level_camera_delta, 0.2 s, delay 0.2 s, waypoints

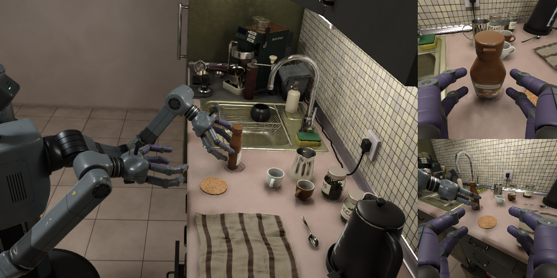R -64 706 1005, 83 24 50, 52 0 -86, 88, tips 22 -54 176, 22 53 176, -22 53 176, -22 -53 176. L 136 773 1233, 79 55 -27, -32 0 -95, 86, tips 22 55 176, 22 -51 176, -22 -51 176, -22 51 176. Camera 853, 3 52 86, 100 -7 0

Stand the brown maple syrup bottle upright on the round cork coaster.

R500500500500500500501t500500500i500501500m500501500r500499500 L509506497500501499486t500492500i500508500m500508500r500492500
